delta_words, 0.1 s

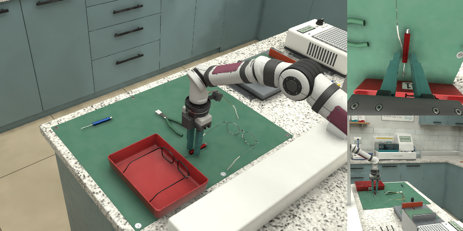R 90 754 819, 0 100 0, 62 0 -78, 20. Camera 771, 3 61 79, 100 -4 0

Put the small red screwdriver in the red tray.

R down 4 close 20
